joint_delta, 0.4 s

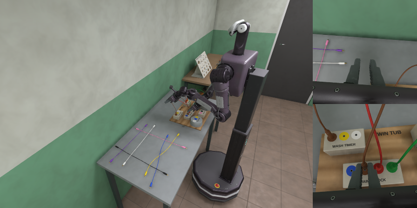R joints 43 22 -109 97 12 -68 89, 386 27 80, 61 10 -79, 16 -99 0, 11. L joints -16 -3 -9 122 29 -56 -18, 504 230 252, 72 12 -68, 16 -99 -1, 19. Torso joints 910. Base. Camera -292 1256 1095, 56 -62 -56, -76 -65 -4

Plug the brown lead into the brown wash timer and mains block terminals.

R496488486478513510503495 B500500500
